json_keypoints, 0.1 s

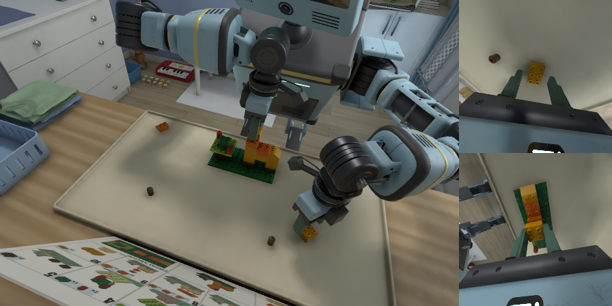R 404 -21 138, 0 -1 -100, 100 1 0, 31. L 563 160 48, -1 -1 -100, -73 69 0, 52. Base. Camera 888 47 552, -67 -18 -72, -32 94 6
{"right": {"points": [403.7, -20.0, 257.8, 378.6, -21.6, 137.7, 429.5, -21.1, 137.9]}, "left": {"points": [563.5, 161.6, 168.5, 536.6, 184.9, 48.4, 588.8, 135.5, 48.6]}, "base": [0.0, 0.0, 0.000]}

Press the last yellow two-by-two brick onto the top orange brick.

{"right": {"points": [404.0, -19.8, 257.3, 394.5, -21.3, 137.3, 414.5, -21.1, 137.4]}, "left": {"points": [563.4, 161.7, 168.4, 536.5, 185.1, 48.3, 588.7, 135.6, 48.5]}}
